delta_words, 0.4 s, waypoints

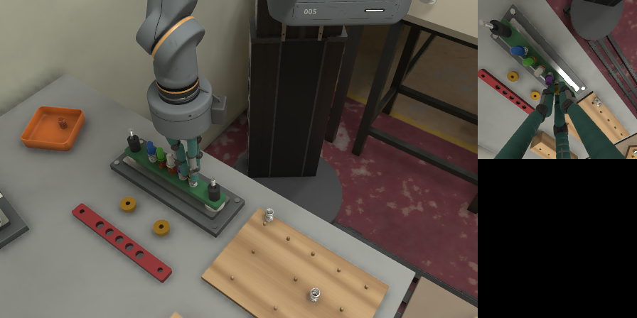R -90 642 504, 1 100 0, 59 -1 80, 11. Base. Camera 737, 0 77 64, 100 0 0

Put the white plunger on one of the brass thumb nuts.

R down 1 tipaway 0 open 15 B500500500
